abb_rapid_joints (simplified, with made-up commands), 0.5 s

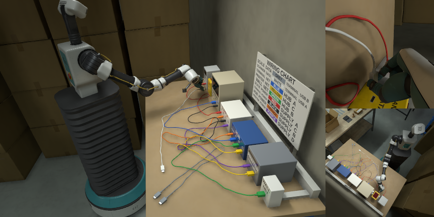R joints 45 11 57 39 -59 -104, 713 -289 888, 67 -26 -70, 27 96 -9, 0, tips 28 39 122, 15 60 126, 7 45 63, -10 43 55, -23 42 51. Torso joints 370. Base. Camera -283 -1364 1658, 43 73 -53, 82 -56 -10
MoveAbsJ [45.1,11.4,57.3,39.5,-58.9,-104.2], v10, fine, tool0;
g_MoveTo 0.0;
Set_thumb [27.9,38.8,122.2];
Set_index [15.4,60.3,126.0];
Set_middle [6.9,44.9,62.7];
Set_ring [-10.0,42.8,55.4];
Set_little [-22.5,42.3,50.9];
Set_torso [370.1];
Set_base [0.0,0.0,0.0];

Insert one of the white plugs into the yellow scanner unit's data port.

MoveAbsJ [42.5,0.7,60.2,31.1,-54.3,-98.3], v300, fine, tool0;
Set_thumb [17.8,50.7,118.3];
Set_index [18.4,42.4,119.0];
Set_middle [6.9,45.9,61.7];
Set_ring [-9.9,43.7,55.9];
Set_little [-21.8,42.2,50.3];
Set_base [-0.2,0.0,0.0];
